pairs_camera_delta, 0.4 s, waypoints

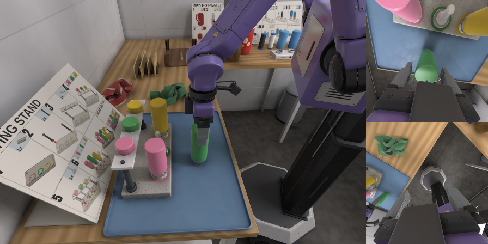R 200 -438 729, 1 76 65, 67 -49 55, 94. L 51 28 562, 1 76 66, -4 -65 76, 74. Camera 529, -1 -76 -66

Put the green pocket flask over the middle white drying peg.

R: position x=+0 y=+0 z=+0 rotation rx=+0.3 ry=+0.2 rz=-0.1 | L: position x=+0 y=+1 z=+0 rotation rx=-0.2 ry=+0.0 rz=-0.1 grip=-40
